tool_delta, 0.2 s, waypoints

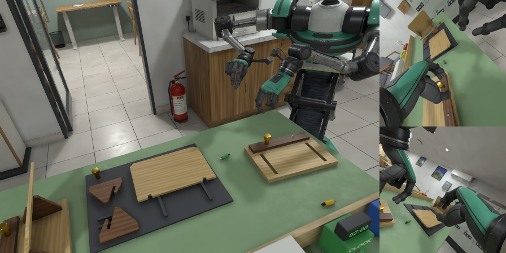R 149 454 974, -35 62 -70, -28 -79 -55, 17, tips 15 31 124, 24 62 125, 7 63 125, -10 40 66, -21 39 59. L 256 512 873, -1 100 0, 89 1 45, 40, tips 15 -19 124, 24 -74 125, 6 -75 126, -10 -40 66, -22 -39 60. Base. Camera 665, -4 55 83, 100 8 0

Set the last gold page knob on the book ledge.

R501501501501499500499t500500500m500500500r500500500l500500500 L498500501500500500500t500500500i500500500m499499500r500500499l500501500 B503491500
